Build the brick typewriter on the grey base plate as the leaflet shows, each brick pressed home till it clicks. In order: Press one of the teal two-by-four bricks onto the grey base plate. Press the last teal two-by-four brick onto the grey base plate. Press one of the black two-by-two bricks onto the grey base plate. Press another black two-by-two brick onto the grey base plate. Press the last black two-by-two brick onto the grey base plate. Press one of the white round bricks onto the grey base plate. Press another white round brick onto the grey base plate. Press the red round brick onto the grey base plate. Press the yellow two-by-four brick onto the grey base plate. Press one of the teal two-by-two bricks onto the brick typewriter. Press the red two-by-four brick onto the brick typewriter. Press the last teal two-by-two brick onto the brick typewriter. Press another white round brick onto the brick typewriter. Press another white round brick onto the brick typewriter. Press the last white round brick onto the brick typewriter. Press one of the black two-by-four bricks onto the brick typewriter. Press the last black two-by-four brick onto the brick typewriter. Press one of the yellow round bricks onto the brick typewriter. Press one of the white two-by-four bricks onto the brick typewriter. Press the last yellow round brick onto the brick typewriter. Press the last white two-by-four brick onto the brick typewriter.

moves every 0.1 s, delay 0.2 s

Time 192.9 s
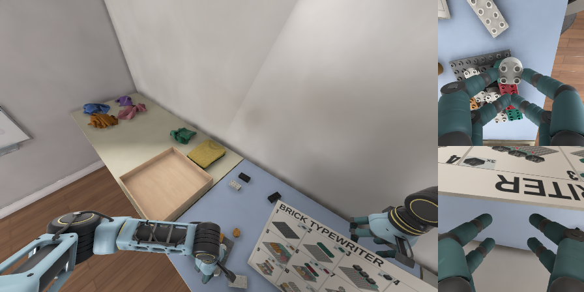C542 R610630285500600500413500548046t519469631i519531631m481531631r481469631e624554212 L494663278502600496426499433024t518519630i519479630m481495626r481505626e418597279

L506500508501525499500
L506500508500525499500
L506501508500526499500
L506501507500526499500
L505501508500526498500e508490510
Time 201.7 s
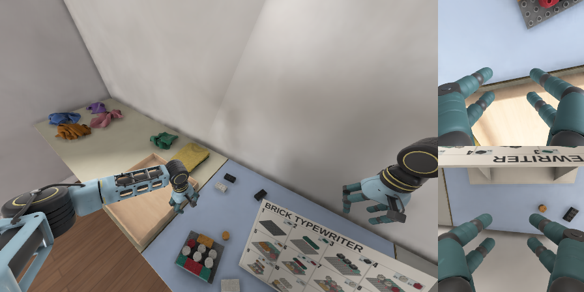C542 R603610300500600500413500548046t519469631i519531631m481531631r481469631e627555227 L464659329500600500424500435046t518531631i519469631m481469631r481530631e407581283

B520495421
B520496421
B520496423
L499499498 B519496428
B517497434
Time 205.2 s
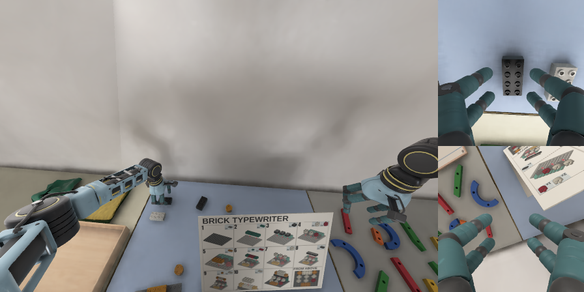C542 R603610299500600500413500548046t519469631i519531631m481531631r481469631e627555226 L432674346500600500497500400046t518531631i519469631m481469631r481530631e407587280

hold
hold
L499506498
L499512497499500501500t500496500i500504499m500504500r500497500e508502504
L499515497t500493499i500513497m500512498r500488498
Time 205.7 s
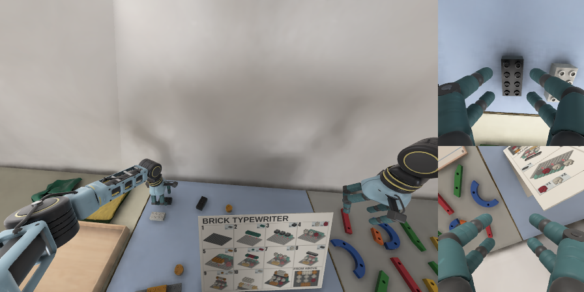C542 R603610299500600500413500548046t519469631i519531631m481531631r481469631e627555226 L432674346500600500497500400046t518531631i519469631m481469631r481530631e407587280

L499513498t500496500i500504499m500503500r500497500
Lt500491498i500515496m500515496r500485496
Lt500501501i500496501m500497501r500503501
L499501499r500504501
Lt500497500i500504500m500505500r500495500
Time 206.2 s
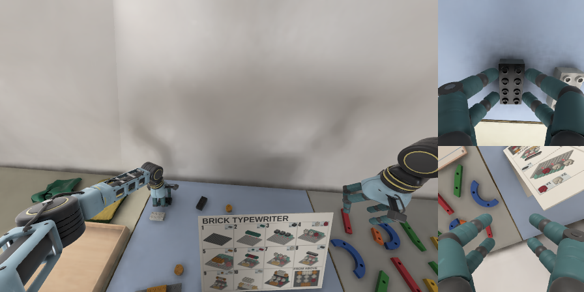C542 R602609299500600500413500548046t519469631i519531631m481531631r481469631e627555226 L431679345499600499497499400031t518525630i519478630m481477630r481523630e410588281

Lt500482495i500526491m500526491r500474491
Lt500471487i500542477m500542477r500458477
L500500499t500470485i500543473m500544472r500456472
Lr500457472
Lt500472486i500542472
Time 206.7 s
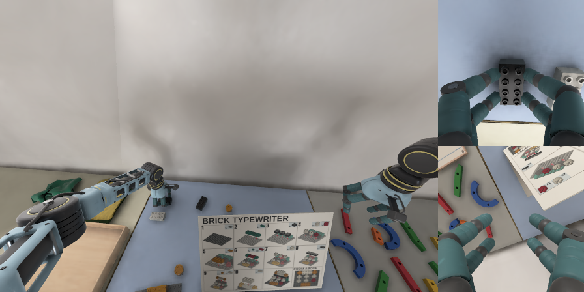C542 R603609299500600500413500548046t519469631i519531631m481531631r481469631e627555227 L431679345499600499498499400024t518521629i519480630m481479630r481520630e410588281

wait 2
R506500495500502500500 L499493499
R513502490500505500500 L499484499
R526504483500509500500 L500472498500501500500
R536506477500513500500 L502465496500503500500
R547508470500517500500 L507466491500504500500
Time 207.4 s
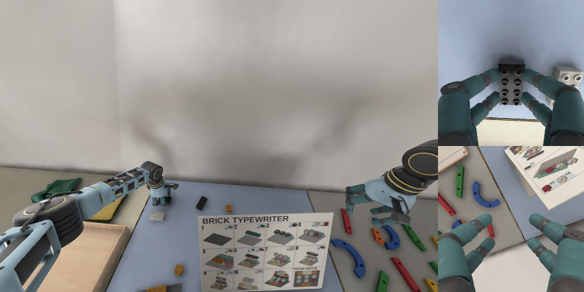C542 R608610296500600500416500554046t519469631i519531631m481531631r481469631e627555223 L432674345499600500497500400024t518521629i519480630m481479630r481520630e408586280

R555510466500520500500 L513472486500505499500
R560511463500522499500e489500463 L521478476500505499500
R562511462500522499500e489502468 L528480469500506499500
R562512462500522499500 L531482465500506500500
R561512462499522499500 L531484465500506500500
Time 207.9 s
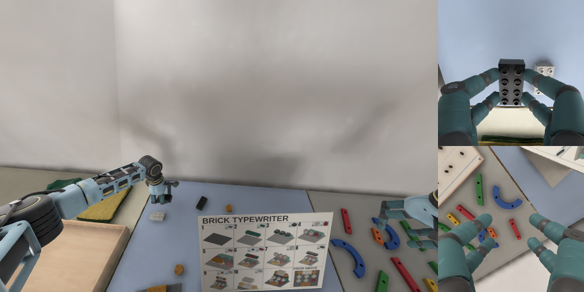C542 R628615285499600500432499573046t519469631i519531631m481531631r481469631e623555208 L438664339500600500491500400024t518521629i519480630m481479630r481520630e400582278

R556510465499520499500 L526488471499505500500
R548509470499518499500 L519491479499504500500
R537506476500514499500 L511495488
R526504483500510499500
R515502490
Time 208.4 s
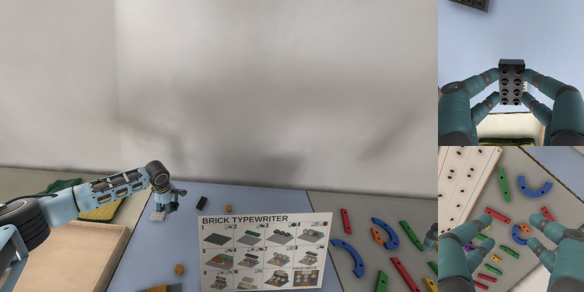C542 R651620271499600500455500590046t519469631i519531631m481531631r481469631e620554202 L448659328499600500484500401024t518521629i519480630m481479630r481520630e397581276

hold
R501500498500501499500
R499499499
hold
hold
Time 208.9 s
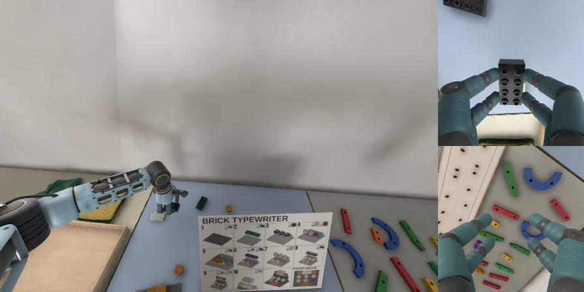C542 R654620269500600500459500591046t519469631i519531631m481531631r481469631e620554201 L448659328499600500484500401024t518521629i519480630m481479630r481520630e397581276

B499500503
Lt501473487m500543471 B497501512
B495503525
B492504538
B489505549
L498500498 B486505559
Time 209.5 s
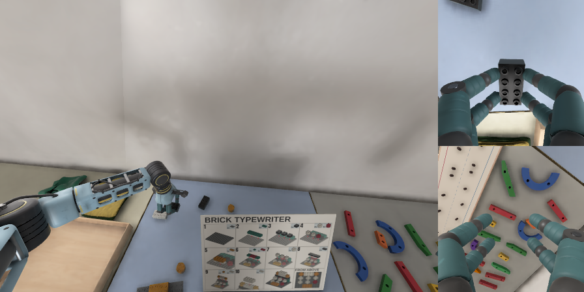C542 R654620269500600500459500591046t519469631i519531631m481531631r481469631e619554201 L448659328499600500484500401024t519521629i519480630m481480630r481520630e397581276

B485506568
B484507574
B483507578
B482507580
B482507579
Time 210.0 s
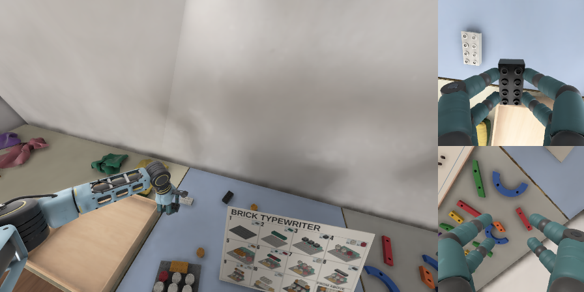C542 R654620269500600500459500591046t519469631i519531631m481531631r481469631e619554201 L448659328499600500484500401024t519521629i519480630m481480630r481520630e397581276

B483507576
B484506570
B486506562
B489505553
B491504542
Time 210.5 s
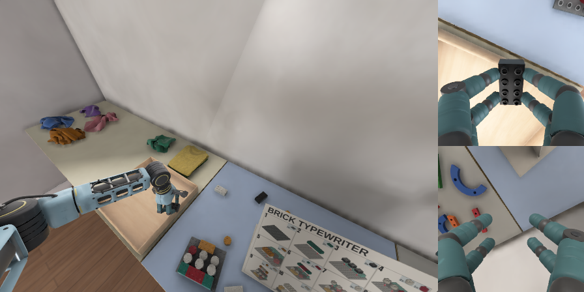C542 R654620269500600500459500591046t519469631i519531631m481531631r481469631e620554202 L448659328500600500484500401024t519521629i519480630m481480630r481520630e397581276

B494503529
B496502516
hold
hold
hold
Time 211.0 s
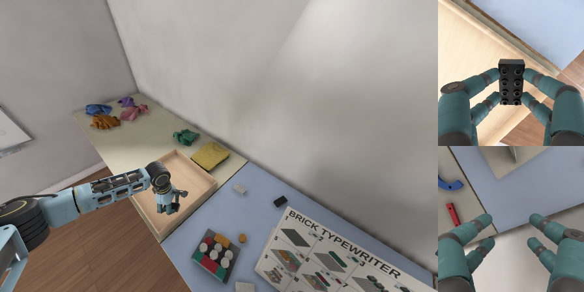C542 R654620269500600500459500591046t519469631i519531631m481531631r481469631e620554202 L448660328499600500484500401024t519521629i519480630m481480630r481520630e397581276

hold
hold
hold
L504499494500501500500
L510499488500502500500
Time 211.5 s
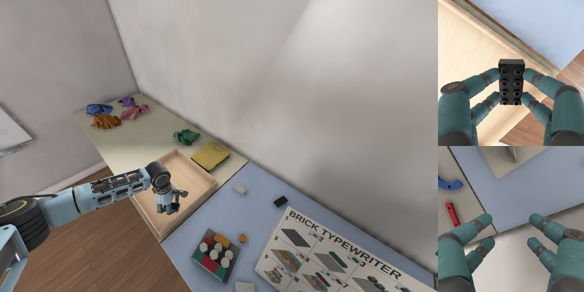C542 R654620269500600500459500591046t519469631i519531631m481531631r481469631e619554201 L448659328499600500484500401024t519521629i519480630m481480630r481520630e397581276

L519498479500504500500
L526498471500505499500
L534497463501506499500
L540497456501508499500
L545496452500509500500
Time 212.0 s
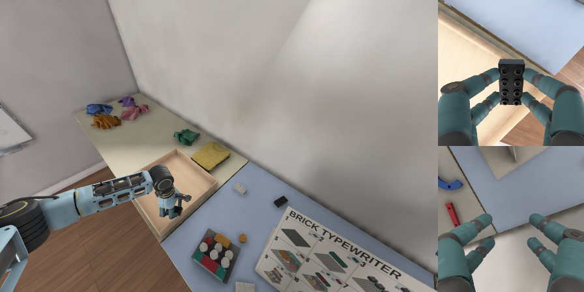C542 R654620269500600500459500591046t519469631i519531631m481531631r481469631e620554201 L454659321499600500479500402024t519521629i519480630m481480630r481520630e397582275

L547496450500509500500
L547496450500509499500e519511509
L547497449500509499500
L547497449500509499500
L547496449500509499500
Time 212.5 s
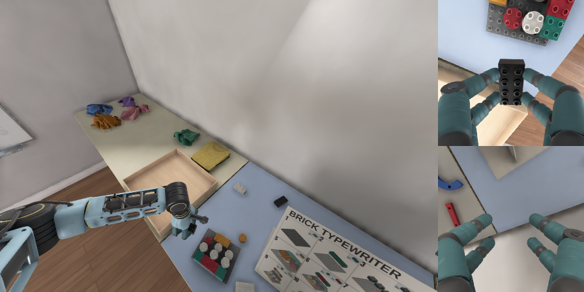C542 R654620269500600500459500591046t519469631i519531631m481531631r481469631e619554201 L475657300500600501467501406024t519521629i519480630m481480630r481520630e403587278

L546496451500509499500
L543497453500508499500
L537502460500507499500
L528509468500506500500
L518514479500505500500
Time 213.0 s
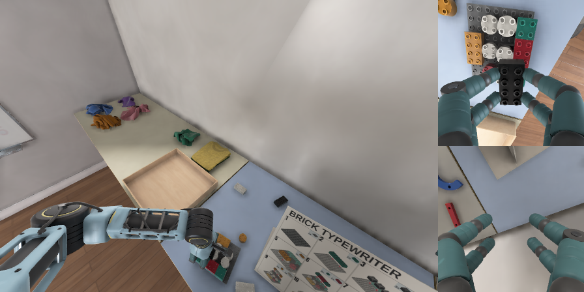C542 R654620269500600500459500591046t519469631i519531631m481531631r481469631e619554201 L493657281500600502456502410024t519521629i519480630m481480630r481520630e416594281

L509516488
L503511495500502499500t499474488r501458472
L500506498e502499501
hold
hold
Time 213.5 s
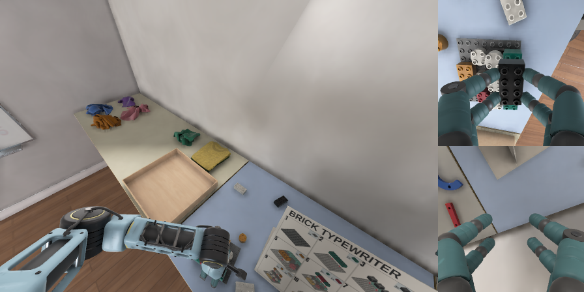C542 R654620269500600500459500591046t519469631i519531631m481531631r481469631e619554201 L498662276500600501451501413024t518521629i519480630m481480630r481520630e422598281

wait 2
L499500499
hold
L499504499500500501500
L499508498500500502500
L499512498
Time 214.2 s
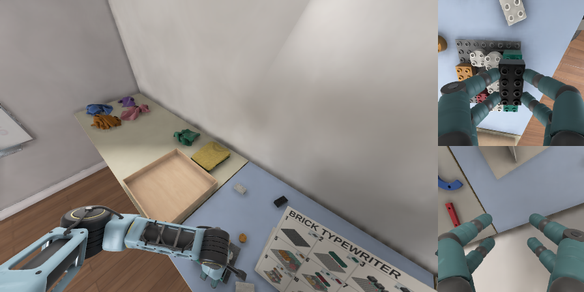C542 R654620269500600500459500591046t519469631i519531631m481531631r481469631e619554202 L498662276501600501451502413024t518521629i519480630m481479630r481520630e422597281

L499513499
L499511499
L499509499
L499507499
L499505499
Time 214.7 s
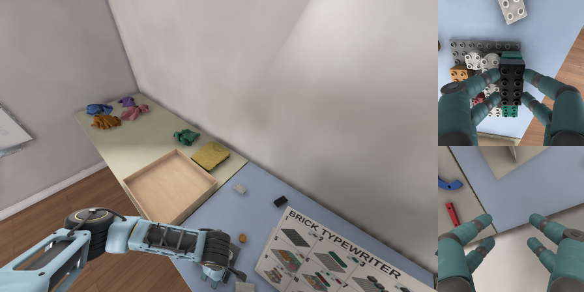C542 R654620269500600500459500591046t519469631i519531631m481531631r481469631e619554201 L498667276499600501451501413024t518521629i519480630m481479630r481520630e423599280

hold
hold
L499505499
L499509499
L499512499
L499514499
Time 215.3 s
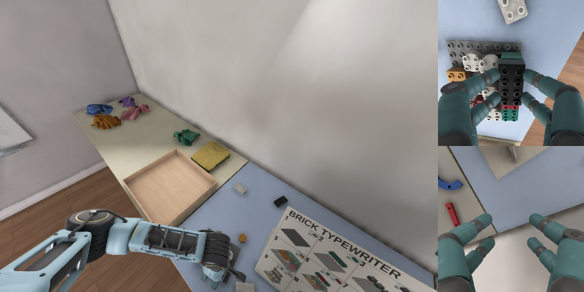C542 R654620269500600500459500591046t519469631i519531631m481531631r481469631e619554202 L498668276499600501451501413024t518521629i519480630m481480630r481520630e423599280

L499512499t501472486m500542472
hold
hold
hold
R493503507 L499506499t500485495i500524490m500524490r500476490
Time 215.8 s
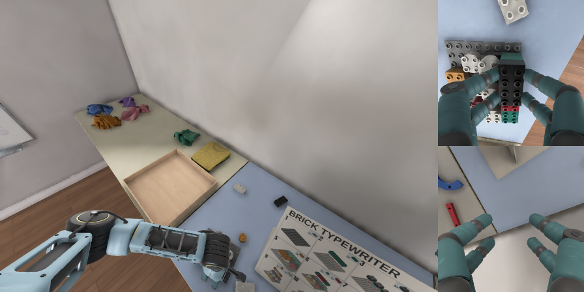C542 R654620270500600500459500591046t519469631i519531631m481531631r481469631e620554202 L498669276499600502451501413024t518521629i519480630m481480630r481520630e424600280

R486508514 L499500499t499500500i500499500m500499500r500499500
R476514523 L499498499t500502500i500498500m500498500r500502500
R468518531500499500500 L499496500t500504500i500496500m500496500r500504500
R461522537 L499490500t500504500i500497500m500497500r500504500
R455526542 L498483500t501500500i500501500m500501500r500500499
R452528545501499500500 L490475501t500504501i500495501m500495501r500505501
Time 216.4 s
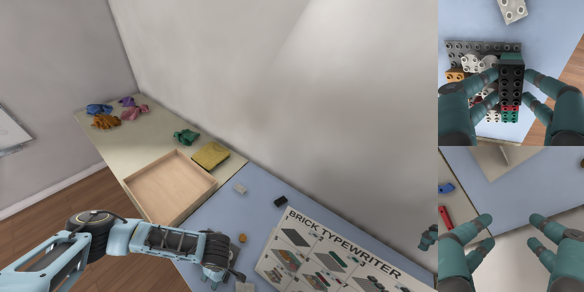C542 R646625277500600500458500591046t519469631i519531631m481531631r481469631e622554207 L498668276499600501451501413031t518524629i519477630m481476630r481523630e423599279

R451528546 L480471502t500504502i500494501m500495501r500506501
R451528546501498500500 L463471505t500505501e463479500
R451528546 L448474507t500504501m500496500e450473494
R451529546 L437478509i500498500r500502500
R450529546501499501500 L431480510
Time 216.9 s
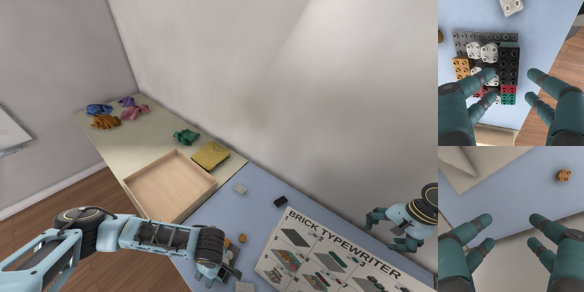C542 R625638297501600499457501590046t519469631i519531631m481531631r481469631e627556226 L488657277499600502451501413043t518530631i519471631m481471631r481529631e412593280

R451529546 L430480510i500499500r500501500
R451529546 L429480510499500500500
R452529546501499500500 L429480510
R451529546e478513565 L429480510
R451528547501498500500e473513562 L429480510
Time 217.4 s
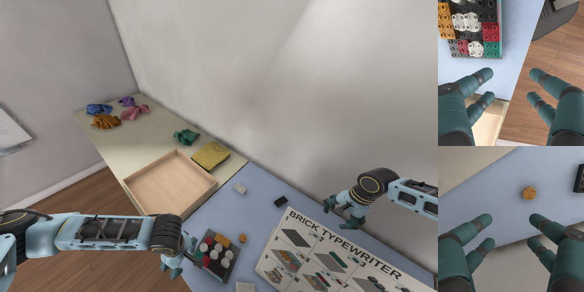C542 R608649314500600499456501590046t519469631i519531631m481531631r481469631e625560251 L464650281500600501451501413045t518531631i519470631m481469631r481530631e387579266

R452528547e467515561 L429480510
R453528547 L429480510
R454529545501499500500 L430480510
R460531538 L430481510
R469533530501499500500 L430480510
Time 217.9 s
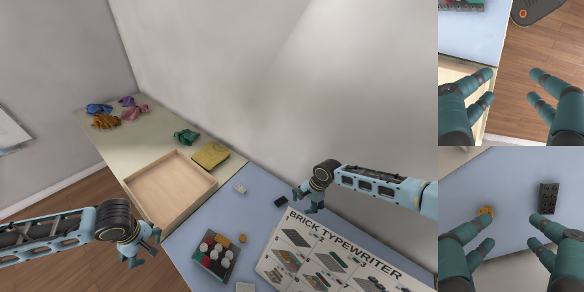C542 R589661333500600499454501589046t519469631i519531631m481531631r481469631e612567275 L435642286500600501451501413045t518531631i519470631m481469631r481530631e374563242

R480530519 L431480510
R490524511 L433480509
R497515504 L439482509500500500500
L447484507
L459488506
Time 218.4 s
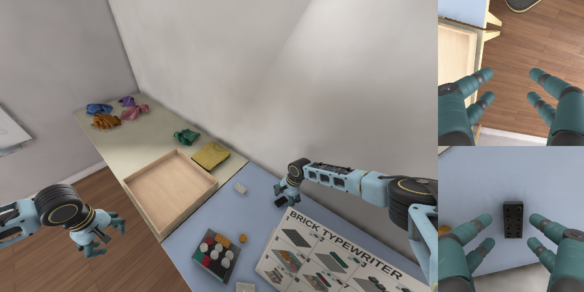C542 R579673344500600499454501589046t519469631i519531631m481531631r481469631e600575284 L407634290500600501451501413045t518531631i519470631m481469631r481530631e373554225

L471491504
L483495502
hold
hold
hold
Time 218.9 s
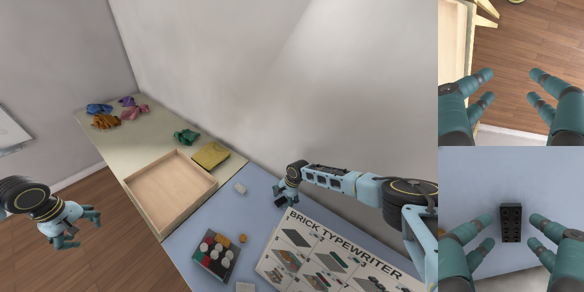C542 R579674344500600500453500588046t519469631i519531631m481531631r481469631e600575284 L393630293501600501451501413045t518531631i519470631m481469631r481530631e373552221

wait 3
R502500499 L502499499
hold
L502499499
hold
hold
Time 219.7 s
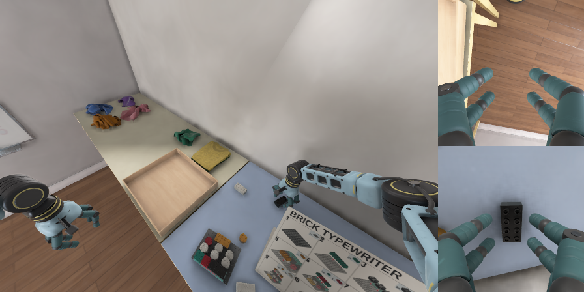C542 R579674344500600500453500588046t519469631i519531631m481531631r481469631e600575284 L393630293500600501451501413045t518531631i519470631m481469631r481530631e373552222

R500507500
R500513501501499500500t499504500i500496500m500496500r500504500
R500516500t499508499i500488498m500488498r500512498
R500513500t500504500i500497500m500497500r500503500
R501508499t500510498i500485496m500484496r500515496
R500503499500500500500t500498501i500503501m500503501r500497501
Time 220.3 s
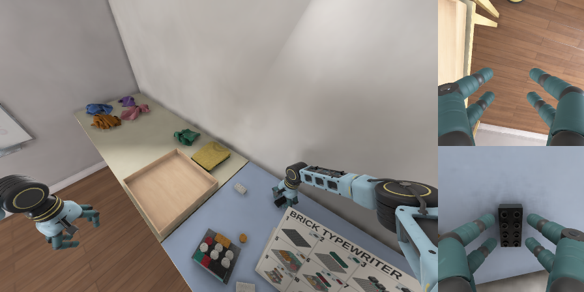C542 R579679344500600500453500588033t518474630i519524630m481524630r481476630e598578285 L393630293500600501451501413045t518531631i519470631m481469631r481530631e373552222

Rt500498501
R500500499t500503500i500496500m500495500r500505500
Rt500518494i500474491m500474490r500526491
R501501500t500530487i500458478m500458477r500542478
Rt500504499i500493498m500492498r500508498
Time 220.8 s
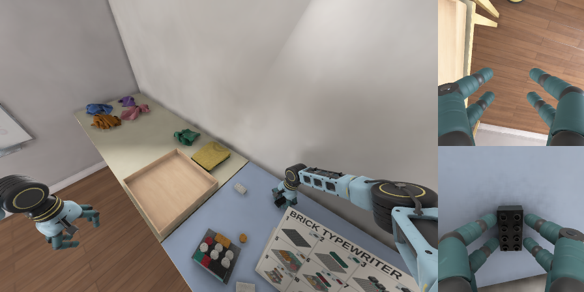C542 R579680344500600500453500588026t519478630i519520630m481521630r481479630e597579285 L393630293500600501451501413045t518531631i519470631m481469631r481530631e373552222

Rt500516494i500476489m500475489r500525489
R500500499t500527488i500461477m500460476r500540476
Rt500530484i500457472m500456471r500544471
Rt500529485
hold
hold
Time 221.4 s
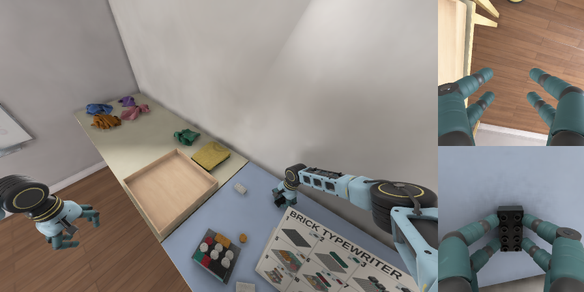C542 R579680345500600500453500588025t519479629i519520630m481520630r481480630e597579285 L393630293500600501451501413045t518531631i519470631m481469631r481530631e373552222

R500492499
R500484498500499500500
R498474497500495500500e512482498
R494469495500489500500e513479498
R485469489500483500500
R475473483500478500500
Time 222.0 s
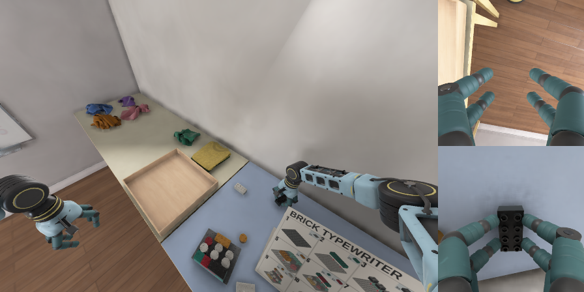C542 R578672344500600501447500585025t519479629i519520630m481520630r481480630e600574284 L393630293500600501451501413045t518531631i519470631m481469631r481530631e373552222

R466481477500476501500
R461488474499475501500
R459492472499475501500
R458494472499474500500
R458494472500474501500e495495506
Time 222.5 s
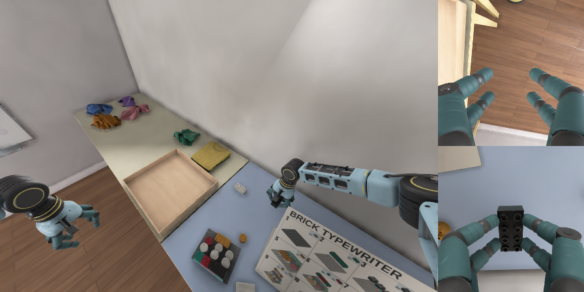C542 R565666336500600501424499565025t519479629i519520630m481520630r481480630e604570283 L393630293500600501451501413045t518531631i519470631m481469631r481530631e373552222

R458495472500474501500
R459495471500475501500
R458495472500475501500
R459494472500475501500
R458494472500475500500
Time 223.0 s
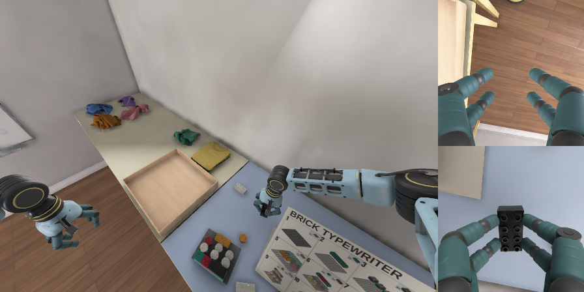C542 R548663325499600501406499534025t519479629i519520630m481520630r481480630e602568285 L393629293500600501451501413045t518531631i519470631m481469631r481530631e373552222

R458494472500474500500
R458494472500474501500
R459495472500474501500e478499514
R459495471500475501500
R459495472500475501500
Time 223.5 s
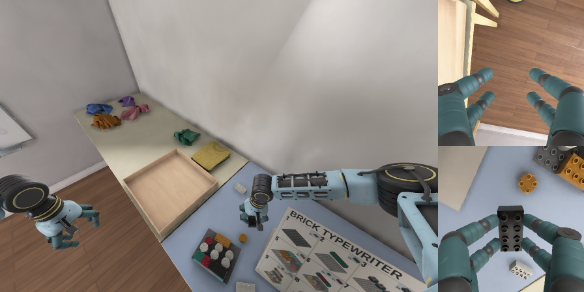C542 R529661313498600501400499494025t519479629i519520630m481520630r481480630e595569290 L393629293500600501451501413045t518531631i519470631m481469631r481530631e373552222

R458494472500475501500
R458494472500475501500
R458494472500475501500t500528487
R459494472500474501500
R459494472500474500500
